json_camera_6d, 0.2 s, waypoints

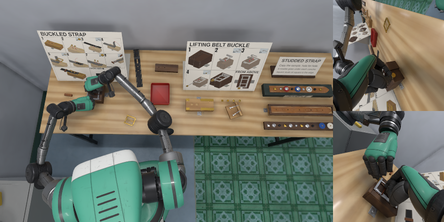R -406 -98 1154, -26 32 91, -95 11 -31, 0, tips 21 44 80, 17 49 125, 6 43 74, -10 40 66, -22 39 60. L -422 -55 1148, -9 -38 92, -99 -4 -12, 0, tips 14 -41 122, 17 -52 124, 7 -45 63, -10 -43 57, -22 -41 52. Base. Camera 1149, 1 -28 -96
{"right": {"position": [-0.406, -0.098, 1.154], "rotation": [0.194, 0.942, -0.275, -0.946, 0.105, -0.307], "gripper": 0.000, "thumb": [0.021, 0.044, 0.080], "index": [0.017, 0.049, 0.125], "middle": [0.006, 0.043, 0.074], "ring": [-0.010, 0.040, 0.066], "little": [-0.022, 0.039, 0.060]}, "left": {"position": [-0.422, -0.055, 1.148], "rotation": [-0.085, 0.923, 0.374, -0.992, -0.044, -0.117], "gripper": 0.000, "thumb": [0.014, -0.041, 0.122], "index": [0.017, -0.052, 0.124], "middle": [0.007, -0.045, 0.063], "ring": [-0.010, -0.043, 0.057], "little": [-0.022, -0.041, 0.052]}, "base": [0.000, 0.000, 0.000]}

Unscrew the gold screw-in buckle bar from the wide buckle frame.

{"right": {"position": [-0.406, -0.099, 1.158], "rotation": [0.193, 0.941, -0.277, -0.947, 0.105, -0.302], "gripper": 0.000, "thumb": [0.021, 0.044, 0.080], "index": [0.018, 0.046, 0.124], "middle": [0.006, 0.043, 0.075], "ring": [-0.009, 0.040, 0.066], "little": [-0.022, 0.038, 0.060]}, "left": {"position": [-0.424, -0.053, 1.157], "rotation": [-0.088, 0.929, 0.360, -0.992, -0.047, -0.121], "gripper": 0.000, "thumb": [0.017, -0.050, 0.118], "index": [0.019, -0.041, 0.119], "middle": [0.007, -0.045, 0.065], "ring": [-0.010, -0.043, 0.059], "little": [-0.022, -0.041, 0.054]}, "base": [0.000, 0.000, 0.000]}
